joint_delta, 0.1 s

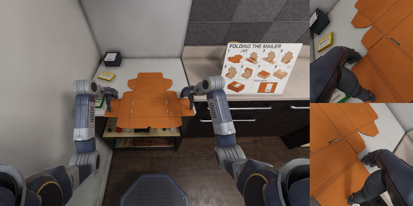R joints 29 36 -33 91 27 -89 -8, 550 -202 21, -8 -3 -100, 94 34 -8, 92, tips 15 -7 124, 21 100 126, 4 100 125, -12 101 122, -28 101 104. L joints 21 32 -17 93 15 -91 -8, 547 242 20, -8 1 -100, -99 14 8, 91, tips 15 7 124, 21 -99 125, 4 -99 126, -12 -101 122, -28 -101 104. Torso joints 468. Base. Camera 109 -2 554, 63 -1 -78, -2 -100 0

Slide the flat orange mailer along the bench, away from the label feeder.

R491532509498513471511499t500500500i500500500m500500500r500500500l500501500 L494532504500506465509499t500500500i500501500m500501500r500500500l500499500
